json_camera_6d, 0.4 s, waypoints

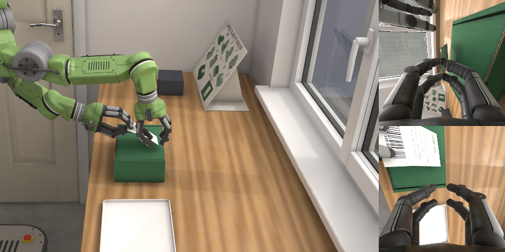R -103 39 1614, 12 80 59, 99 -14 -2, 20, tips 19 -18 147, 18 18 146, -18 18 147, -18 -18 146. L -198 1 1699, 94 27 22, -34 84 42, 0, tips 18 3 146, 18 -8 146, -18 -4 146, -18 7 146. Base. Camera 954, 7 -88 -47
{"right": {"position": [-0.103, 0.039, 1.614], "rotation": [-0.067, -0.584, 0.809, 0.990, -0.139, -0.018], "gripper": 0.020, "thumb": [0.019, -0.018, 0.147], "index": [0.018, 0.018, 0.146], "middle": [-0.018, 0.018, 0.147], "ring": [-0.018, -0.018, 0.146]}, "left": {"position": [-0.198, 0.001, 1.699], "rotation": [0.071, 0.470, -0.880, -0.342, 0.840, 0.421], "gripper": 0.000, "thumb": [0.018, 0.003, 0.146], "index": [0.018, -0.008, 0.146], "middle": [-0.018, -0.004, 0.146], "ring": [-0.018, 0.007, 0.146]}, "base": [0.000, 0.000, 0.000]}

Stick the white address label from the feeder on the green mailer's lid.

{"right": {"position": [-0.103, 0.040, 1.613], "rotation": [-0.067, -0.585, 0.809, 0.990, -0.139, -0.019], "gripper": 0.020, "thumb": [0.019, -0.018, 0.146], "index": [0.018, 0.018, 0.146], "middle": [-0.018, 0.017, 0.146], "ring": [-0.018, -0.018, 0.146]}, "left": {"position": [-0.196, 0.002, 1.700], "rotation": [0.070, 0.470, -0.880, -0.343, 0.839, 0.421], "gripper": 0.000, "thumb": [0.018, -0.007, 0.141], "index": [0.018, 0.008, 0.139], "middle": [-0.018, 0.009, 0.140], "ring": [-0.018, -0.007, 0.140]}, "base": [0.000, 0.000, 0.000]}
